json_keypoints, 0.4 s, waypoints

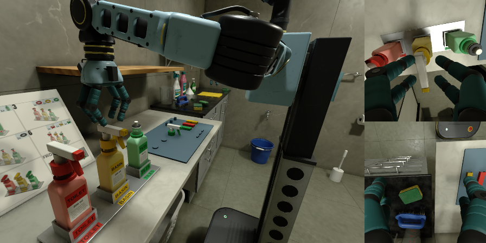R 348 -346 255, 0 0 -100, 0 100 0, 112, tips 19 -66 131, 19 66 131, -19 66 131, -19 -66 131. L 405 514 239, 0 0 -100, -14 -99 0, 29, tips 18 22 131, 19 -23 131, -19 -23 131, -19 23 131. Base. Camera 70 795 376, 39 -86 -34, -90 -43 4
{"right": {"points": [348.0, -346.3, 375.1, 347.8, -412.2, 255.1, 347.8, -280.5, 255.1], "thumb": [18.6, -65.8, 131.2], "index": [18.6, 65.7, 131.2], "middle": [-18.6, 65.7, 131.2], "ring": [-18.6, -65.7, 131.2]}, "left": {"points": [405.4, 513.9, 359.3, 402.0, 489.6, 239.3, 409.0, 538.3, 239.3], "thumb": [18.3, 22.5, 131.0], "index": [18.6, -23.0, 131.2], "middle": [-18.6, -22.6, 130.8], "ring": [-18.6, 23.3, 131.0]}, "base": [0.0, 0.0, 0.000]}

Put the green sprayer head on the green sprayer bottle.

{"right": {"points": [348.1, -346.7, 374.8, 348.0, -412.5, 254.8, 347.9, -280.8, 254.8]}, "left": {"points": [420.1, 408.2, 372.0, 417.5, 384.0, 251.9, 422.8, 433.3, 252.1], "thumb": [18.3, 22.6, 131.0], "index": [18.6, -22.8, 131.2], "middle": [-18.6, -22.9, 130.9], "ring": [-18.6, 23.0, 131.0]}}
